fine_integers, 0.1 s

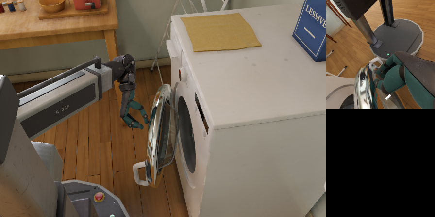R 265 -396 616, -49 -63 -60, -40 77 -49, 12, tips 15 34 122, 21 61 122, 4 61 123, -12 62 120, -28 63 108. Camera -432 -366 1414, 69 -11 -72, -17 -99 -2
26454,-39564,61554,3008,-23379,8328,1207,1459,3386,12178,2121,6124,12229,419,6062,12268,-1243,6165,11970,-2799,6330,10751

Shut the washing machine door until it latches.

25152,-42289,61468,3161,-23239,8595,1259,1516,3359,12227,2086,6112,12235,420,6081,12276,-1244,6243,11970,-2798,6334,10751
